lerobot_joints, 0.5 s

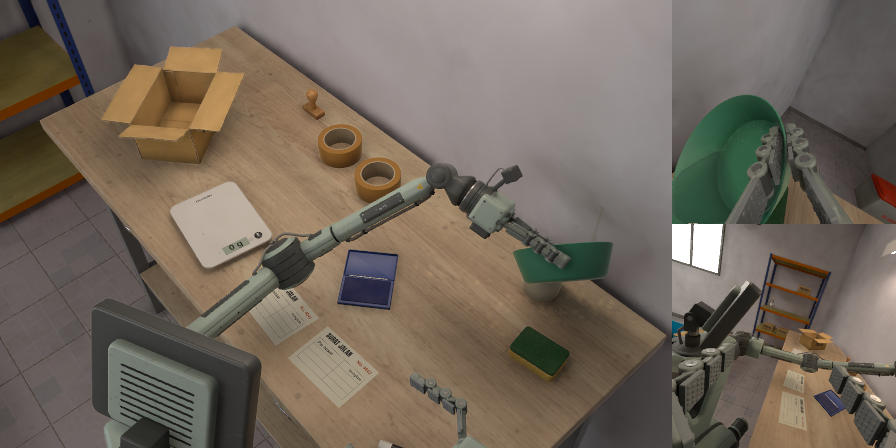R joints 70 37 -13 101 -35 85 -28, 382 -106 345, -37 93 -7, 92 38 8, 116. L joints 87 24 -45 50 -72 63 -9, 809 69 234, 46 -85 -25, -65 -51 57, 7. Torso joints 280. Camera 205 -487 1196, 23 62 -75, 91 -41 -6
{"right_j1.pos": 69.5, "right_j2.pos": 37.1, "right_j3.pos": -13.3, "right_j4.pos": 101.2, "right_j5.pos": -35.1, "right_j6.pos": 84.6, "right_j7.pos": -28.3, "right_grip.pos": 100, "left_j1.pos": 87.2, "left_j2.pos": 24.1, "left_j3.pos": -45.4, "left_j4.pos": 50.2, "left_j5.pos": -71.7, "left_j6.pos": 62.8, "left_j7.pos": -8.7, "left_grip.pos": 6, "t1.pos": 279.8}

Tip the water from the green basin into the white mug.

{"right_j1.pos": 69.5, "right_j2.pos": 37.1, "right_j3.pos": -13.2, "right_j4.pos": 101.2, "right_j5.pos": -35.1, "right_j6.pos": 84.6, "right_j7.pos": -28.3, "right_grip.pos": 100, "left_j1.pos": 85.9, "left_j2.pos": 23.8, "left_j3.pos": -42.0, "left_j4.pos": 46.7, "left_j5.pos": -67.4, "left_j6.pos": 63.2, "left_j7.pos": -9.2, "left_grip.pos": 0, "t1.pos": 279.8}
